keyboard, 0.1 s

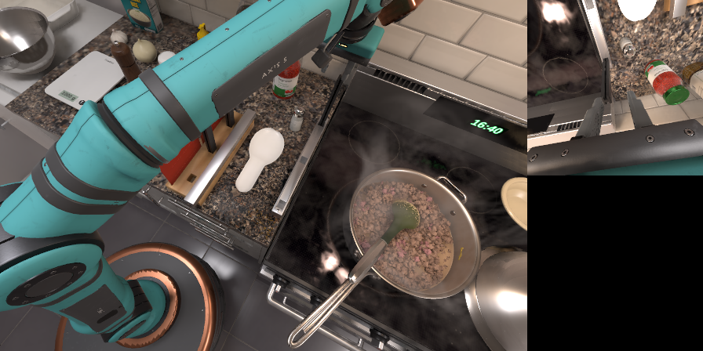R 181 370 441, 13 95 27, -89 0 45, 38. Camera 1512, 5 90 43, 100 -5 0

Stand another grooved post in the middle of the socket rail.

> a22 r1 s7
